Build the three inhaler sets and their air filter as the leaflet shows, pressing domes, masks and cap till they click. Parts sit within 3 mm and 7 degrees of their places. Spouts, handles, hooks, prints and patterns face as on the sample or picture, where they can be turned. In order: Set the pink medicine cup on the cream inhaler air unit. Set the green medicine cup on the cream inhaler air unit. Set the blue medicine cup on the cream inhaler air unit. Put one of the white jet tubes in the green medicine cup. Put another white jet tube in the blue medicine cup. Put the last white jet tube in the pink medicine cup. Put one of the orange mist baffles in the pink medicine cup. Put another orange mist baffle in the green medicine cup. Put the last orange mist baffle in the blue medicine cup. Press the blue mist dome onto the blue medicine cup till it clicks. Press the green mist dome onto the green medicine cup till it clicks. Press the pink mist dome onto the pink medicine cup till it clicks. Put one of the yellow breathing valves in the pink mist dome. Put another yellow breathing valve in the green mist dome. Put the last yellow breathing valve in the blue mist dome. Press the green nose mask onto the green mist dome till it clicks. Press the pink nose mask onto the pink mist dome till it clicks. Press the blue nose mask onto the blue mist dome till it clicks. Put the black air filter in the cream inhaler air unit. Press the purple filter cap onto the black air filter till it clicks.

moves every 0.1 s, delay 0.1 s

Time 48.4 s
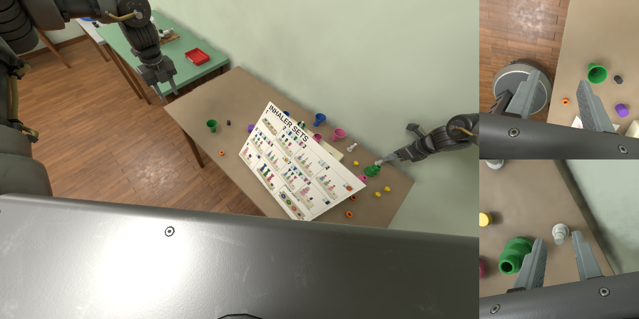C562 R669662339491598519590501543031e648561278 L430610379500600500576500565045e400525328

R500510500
R500504500
hold
hold
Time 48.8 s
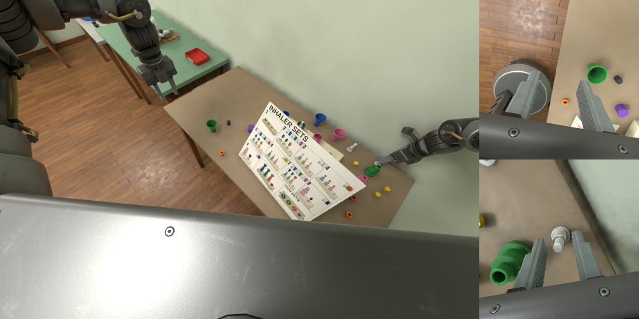C562 R669666339490598519590501543031e646565279 L430610379500600500576500565045e400525327

R500499500500500499477
hold
hold
hold
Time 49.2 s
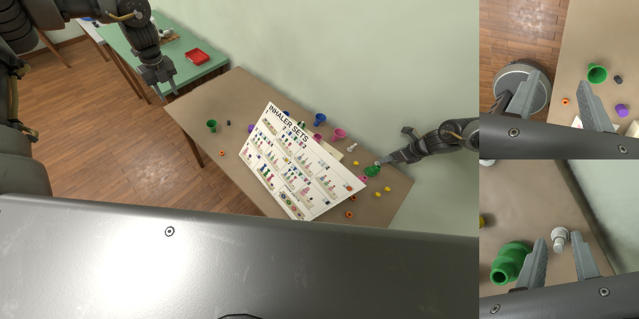C562 R669666339491598519590500543021e647565279 L430610379500600500576500565045e400525327

hold
hold
R500500499500500500497
hold
hold
R499500500
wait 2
R500500500
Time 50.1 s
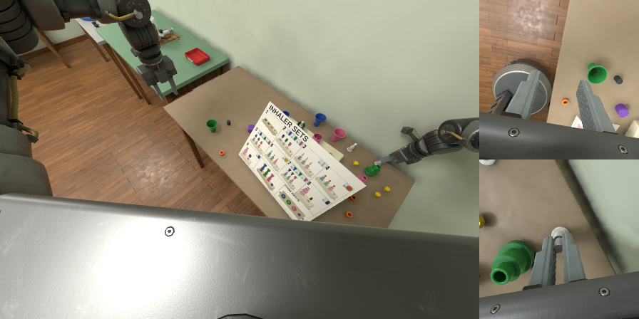C562 R668666339491598519590500543010e647565279 L430610379500600500576500565045e400525327

R498495501
R495485503
R486478507
R475475512
R465475517
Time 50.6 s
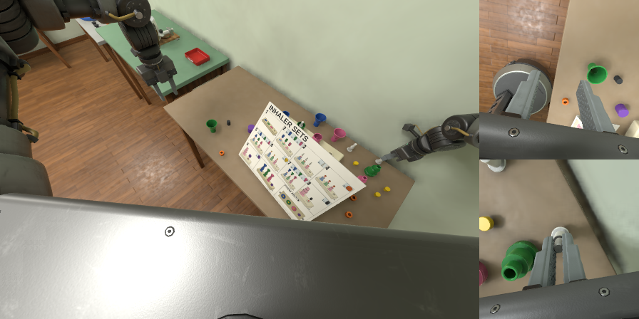C562 R666661340491598519590500543010e648561278 L430610379500600500576500565045e400525327

R459473521e498481507
R455474523
R454476523
R453479523
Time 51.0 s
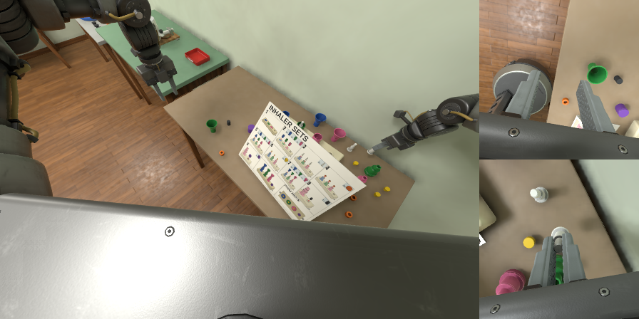C562 R648649349492598519590499543010e647553281 L430610379500600500576500565045e400525327

R452483524
R451486525500500501500
R450487525
R450487525
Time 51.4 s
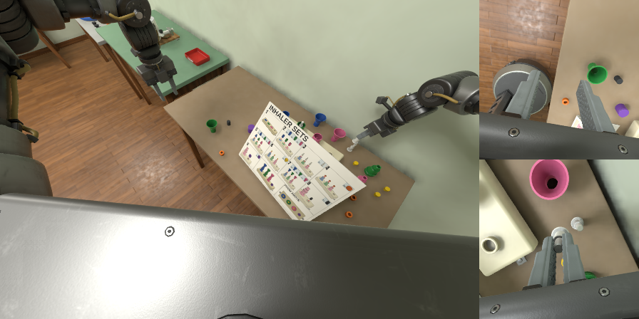C562 R630643357491598519590500543010e643551288 L430610379500600500576500565045e400525328

R450488525
R450488525
R451488525
R451489525
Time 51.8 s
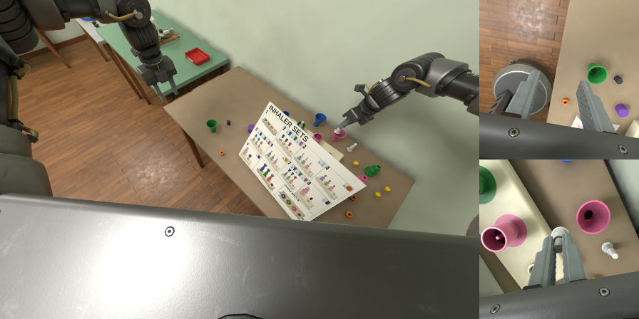C562 R610638368491598519590500543010e633550299 L430610379500600500576500565045e400525327

R450489524
R450489525
R450488525
R450492525
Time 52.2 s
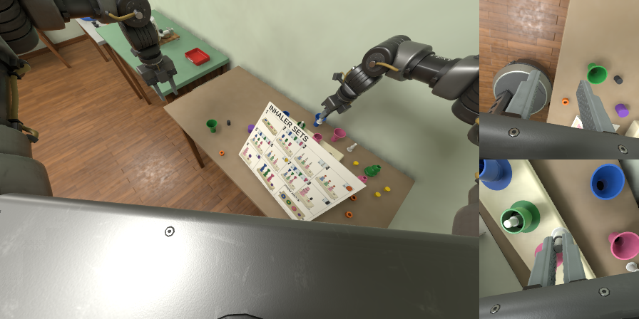C562 R589634378491598519590500543010e619548311 L430610379500600500576500565045e400525327

R449497525
R452503524
R457504522
R464507518
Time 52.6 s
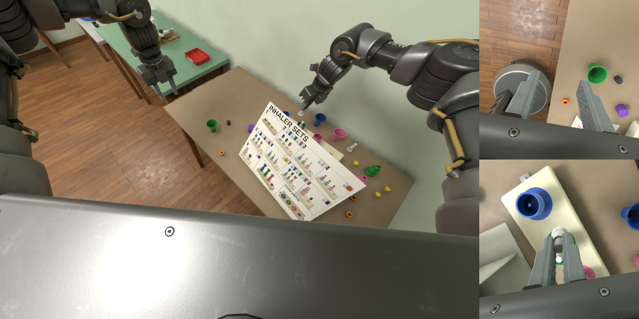C562 R569632388491598519590500543010e600548321 L430610379500600500576500565045e400525327

R474510513
R484510507
R494505503
R499501501
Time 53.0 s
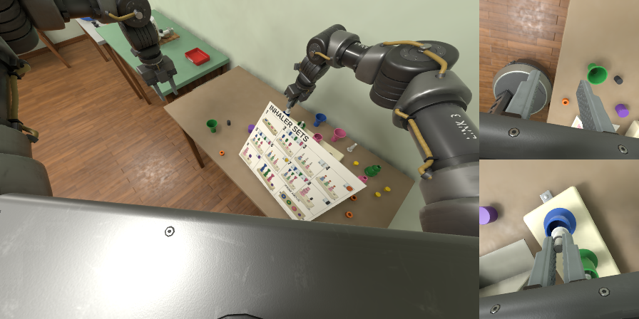C562 R557635393491598518590500543010e585552325 L430610379500600500576500565045e400525327

hold
R500500500
R500501500
R499505499
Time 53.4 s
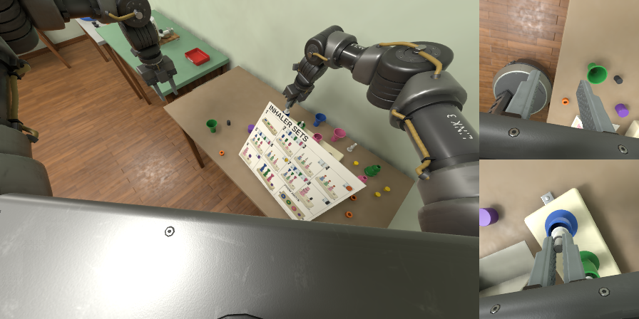C562 R557636394491598519590500543010e584552325 L430610379500600500576500565045e400525327

R499510498
R499515499
R500518500
R500517500
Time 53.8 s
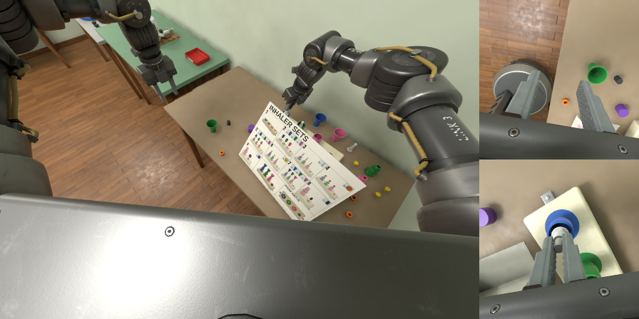C562 R556640393491598519590500543010e583554325 L430610379500600500576500565045e400525327

R500515500
R501512500
R501509500
R500505499
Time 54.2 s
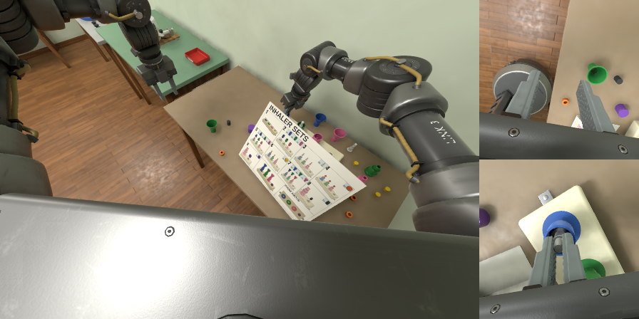C562 R557646393491598519590500543010e581558325 L430610379500600500576500565045e400525327

hold
hold
R499502500500500500516
hold
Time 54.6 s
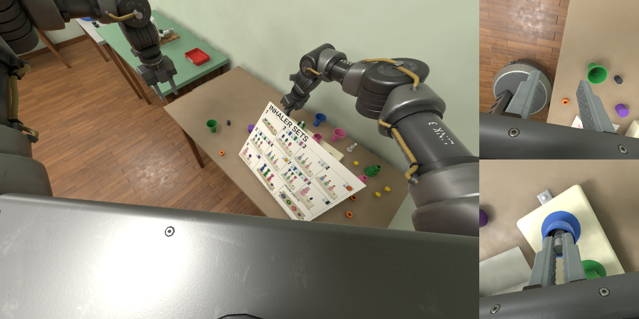C562 R557647394491598519590500543010e581559325 L430610379500600500576500565045e400525328

hold
hold
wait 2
R501490499
R504479498499500500505
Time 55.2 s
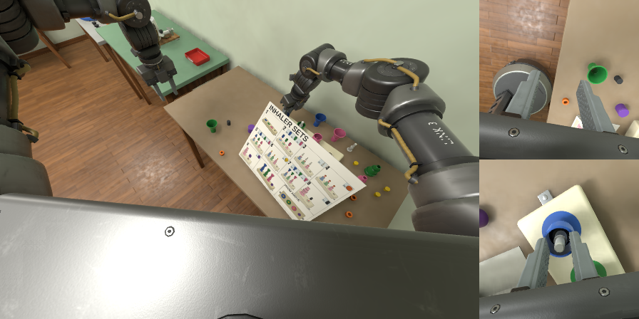C562 R556647394491598519590500543026e581559325 L430610379500600500576500565045e400525328

R515473495
R528478488498500499500
R542487482497500498500
R550496478497500499500
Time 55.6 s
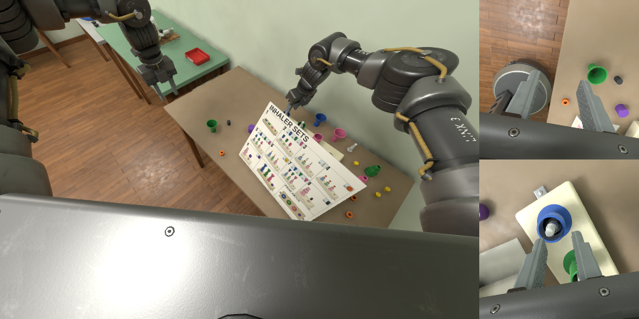C562 R563638391492598518590500543031e590553324 L430610379500600500576500565045e400525327

R555504477496500499500e541494486
R554507478496500499500
R552511478496500498500
R551515477496500498500
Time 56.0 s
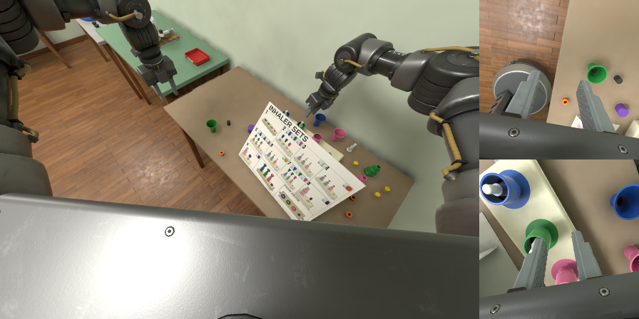C562 R583639383494599513590500543031e605551318 L430610379500600500576500565045e400525327

R551517477497500498500
R552517478497500498500
R552518478496500499500
R552518478496500499500
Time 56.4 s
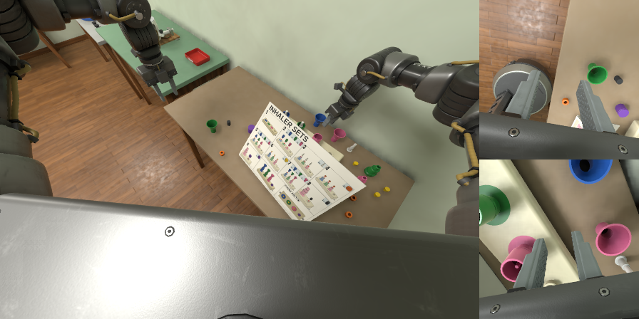C562 R604645374496600509590500543031e617553312 L430610379500600500576500565045e400525327

R551518478497500498500
R550517479497500498500
R546516480497500498500
R542514483497500498500
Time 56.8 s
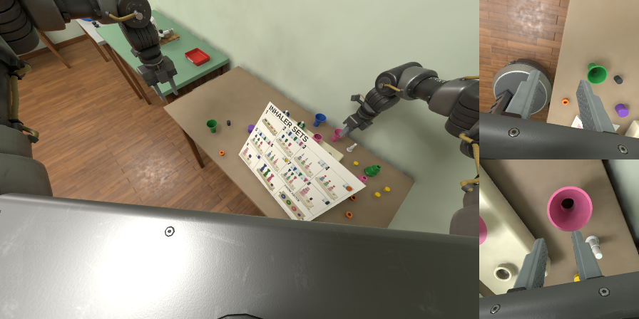C562 R626653365498600503590500543031e624557307 L430610379500600500576500565045e400525327

R533513486
R524510490499500499500
R513505494
R505502497
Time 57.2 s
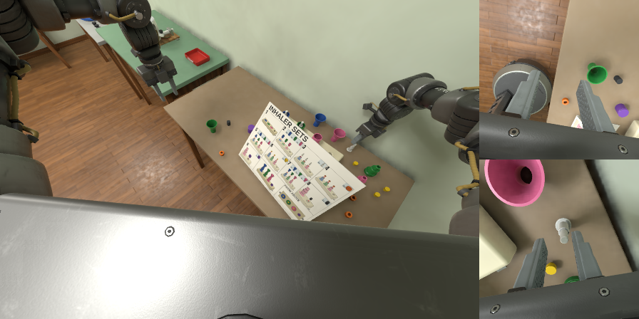C562 R640658359500600501590500543031e625561305 L430610379500600500576500565045e400525327

hold
hold
hold
R500511499
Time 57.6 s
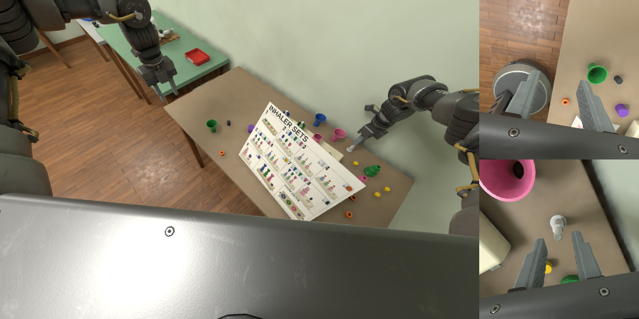C562 R641659358500600500590500543031e626561305 L430610379500600500576500565045e400525327

R499521498
R499522498
R499515500
R500507500
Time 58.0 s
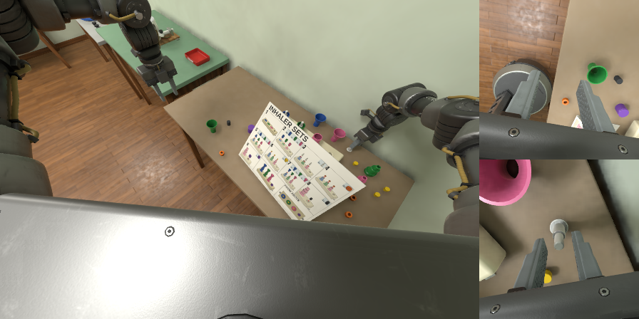C562 R641666358500600500590500543031e623566305 L430610379500600500576500565045e400525327

R500502500500500500500
hold
R499499500500500500477
hold
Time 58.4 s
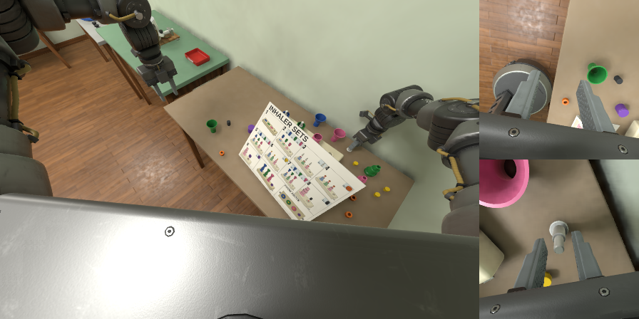C562 R641667358500600500590500543031e622567306 L430610379500600500576500565045e400525328

hold
R500500500
hold
hold
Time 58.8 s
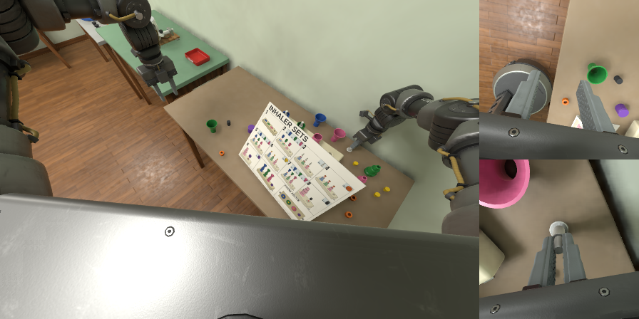C562 R641667358500600500590500543010e622567306 L430610379500600500576500565045e400525328

hold
R500500500500500500497
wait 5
R496490500
R490481500
R479475500
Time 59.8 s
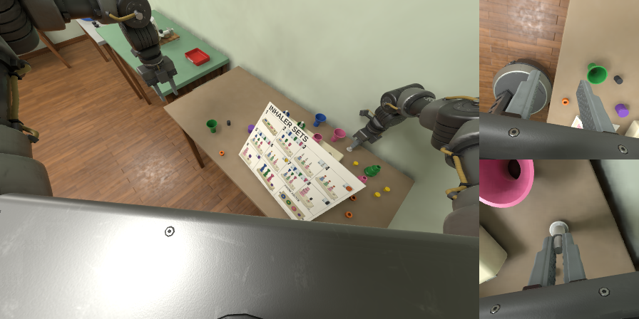C562 R640664358500600500590500543010e623566305 L430610379500600500576500565045e400525327

R468474499
R459471500
R455470501
R453469501
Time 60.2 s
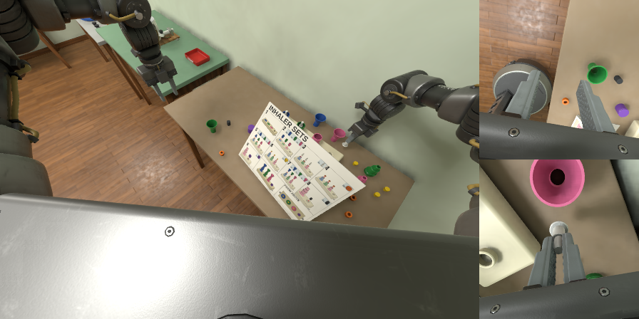C562 R626653358500600501590499543010e628557303 L430610379500600500576500565045e400525328

R453469500
R452468500
R454470500e488477511 Le500501500
R456476501e485476513
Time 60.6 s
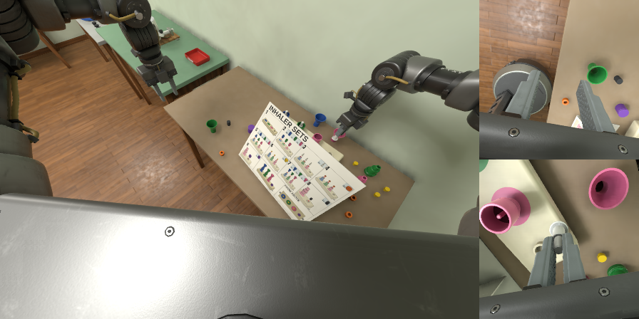C562 R607641358500600501590499543010e627550304 L430610379500600500576500565045e400525327

R460484500
R467496500
R475505500
R486506500
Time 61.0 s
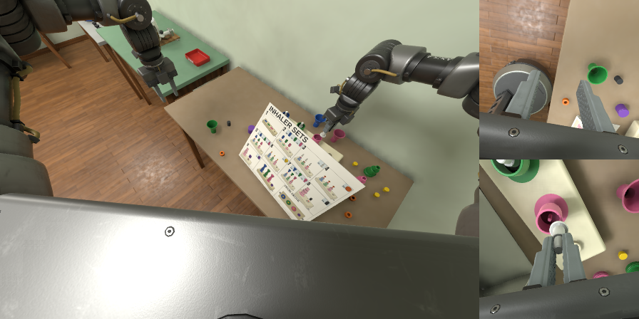C562 R592637358500600500590499543010e622545309 L430611379500600500576500565045e400526328

hold
R499500500
hold
hold
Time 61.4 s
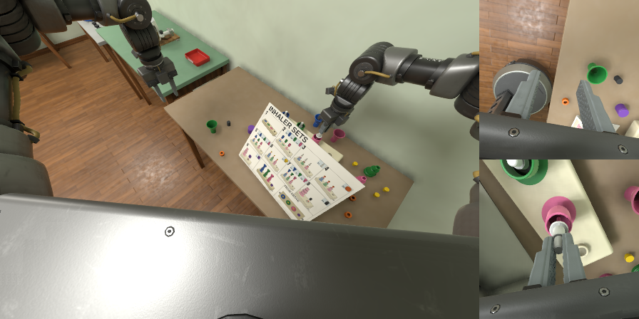C562 R589638358500600500590500543010e619546311 L430611379500600500576500565045e400526328

R500504500
R501510500
R501515500
R500518499
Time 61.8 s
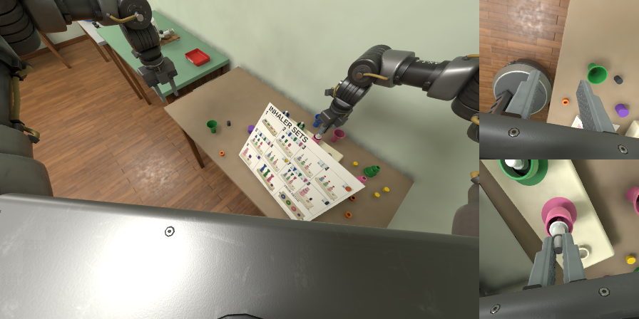C562 R589640358500600500590500543010e619547311 L430611379500600500576500565045e400526328

R500518499
R500516500
R500512500
R500509500
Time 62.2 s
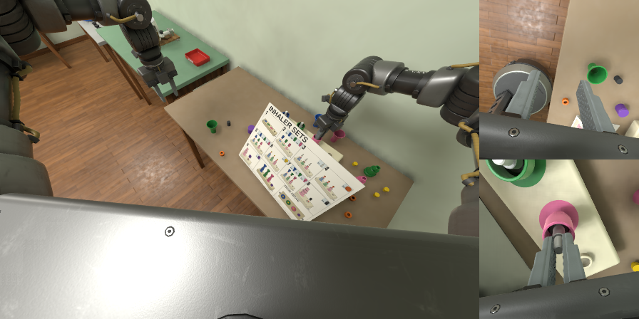C562 R589647358500600500590500543010e618551311 L430611379500600500576500565045e400526328

hold
R500502499
hold
hold
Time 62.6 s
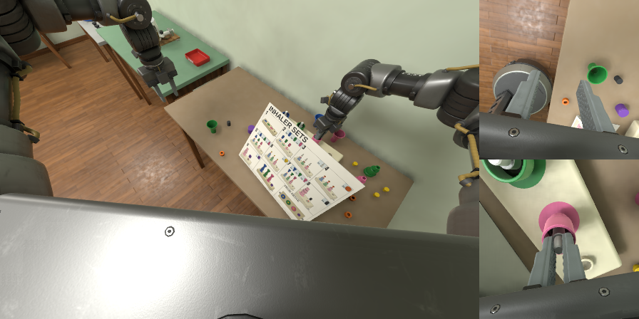C562 R589649358500600500590500543010e618553312 L430611379500600500576500565045e400526328

hold
R500502500500500500516
hold
hold
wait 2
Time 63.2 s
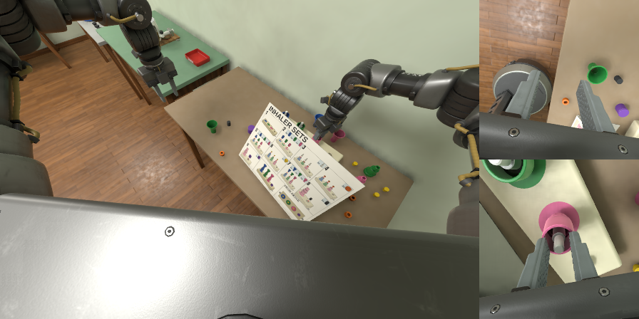C562 R589649358500600501590500543025e618553312 L430611379500600500576500565045e400526328

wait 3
R500490499
R502481497499500500519
R509482485500502500500
R516493470500504500500
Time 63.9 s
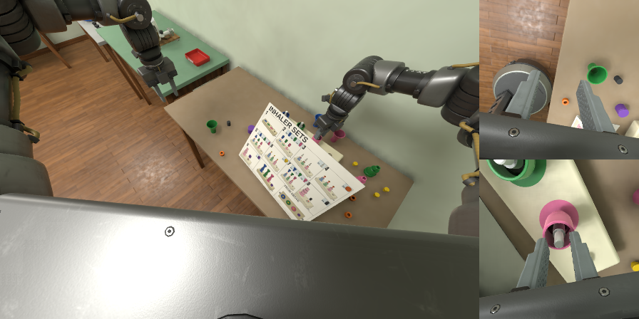C562 R589645358500600500590500543028e619550311 L430611379500600500576500565045e400526327

R522505460500505500500
R525512456500505501500
R526515454500505501500
R525515455500505500500
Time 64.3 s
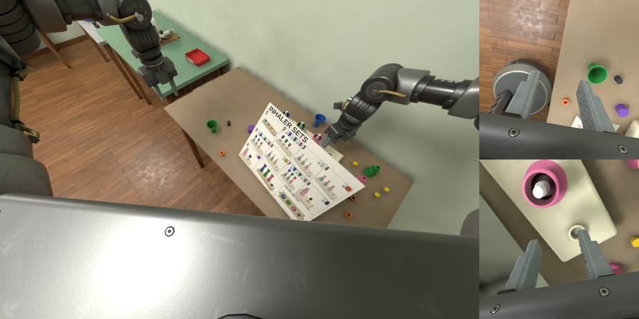C562 R598646344500600500593500537044e632551301 L430611379500600500576500565045e400526328

R525515454499506500500e528505465
R524515454499506500500
R525515455500505500500
R525516455500505500500
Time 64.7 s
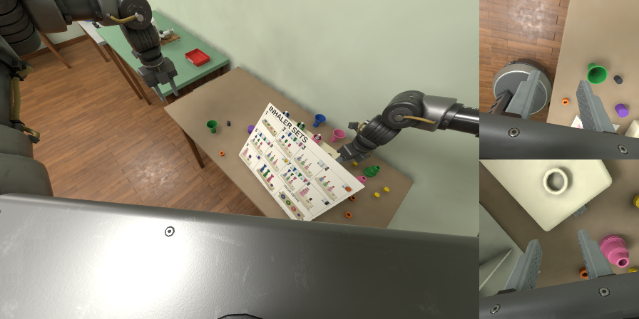C562 R608652325500600500596500530044e644554286 L430611379500600500576500565045e400526328

R526516454500505500500
R524516456500505500500
R521520462500505500500
R517524469500504500500
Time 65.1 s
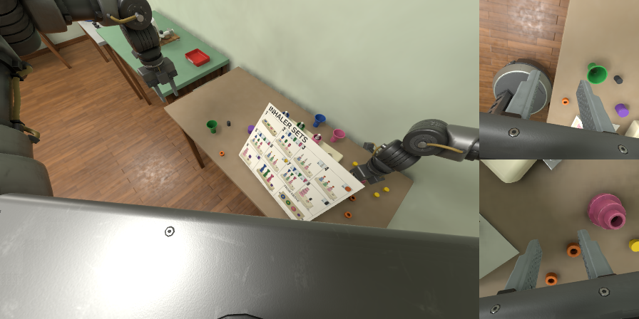C562 R618659307500600500597500523044e653556268 L430611379500600500576500565045e400526328

R513523477500503500500
R509519484
R505511491
hold
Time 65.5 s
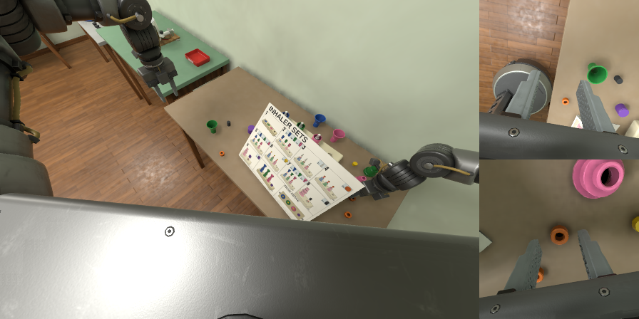C562 R624668296500600500598500518044e656560260 L430611379500600500576500565045e400526328

hold
hold
hold
R498509499e499508502
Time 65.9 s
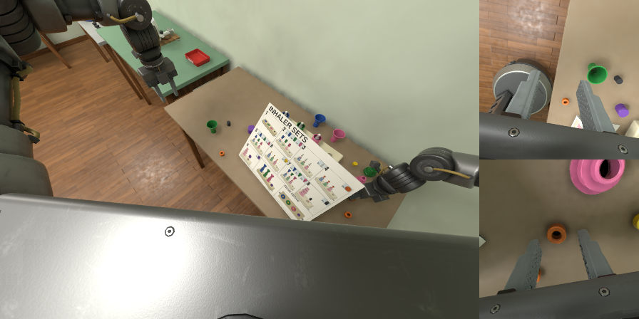C562 R625669295500600500598500519044e656560259 L430611379500600500576500565045e400526328

R497517498
R498518498
R499513500
hold
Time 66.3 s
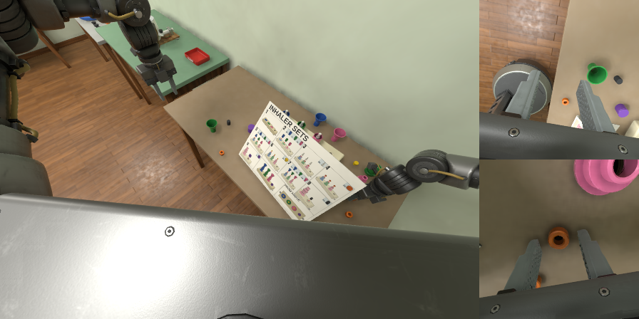C562 R624673295500600500598500518044e655562261 L430609379500600500576500565045e400525327

R499502500
hold
R500500500500500500475
hold
hold
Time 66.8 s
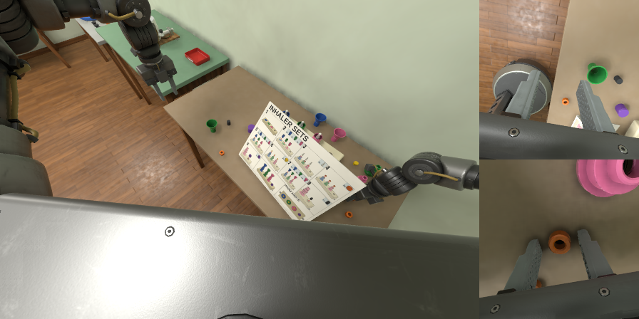C562 R624674295500600500598500518044e655563261 L430610379500600500576500565045e400525327

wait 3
R500500500500500500494
hold
hold
R498491503
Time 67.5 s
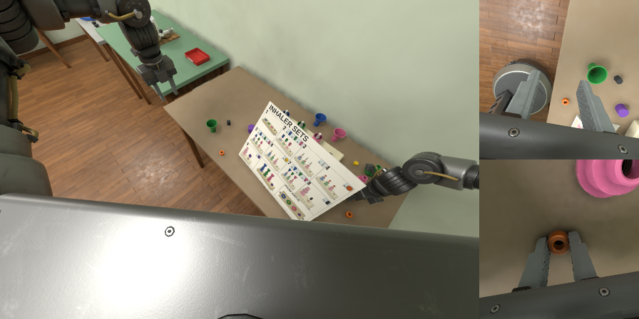C562 R624674295500600500598500518024e655563261 L430610379500600500576500565045e400525327

R495482509
R489478520
R483479529
R480478537
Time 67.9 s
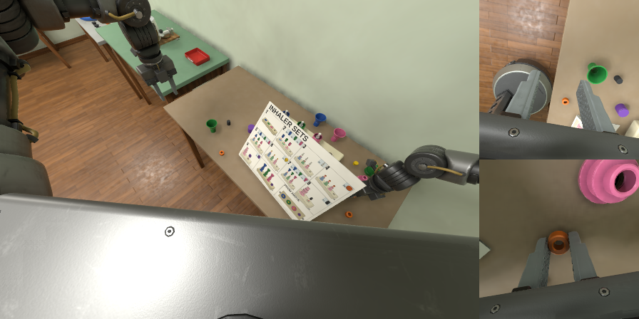C562 R622668299500600500598500518024e655561263 L430610379500600500576500565045e400525328

R478477541
R477476543
R477476542
R477475543e478487539
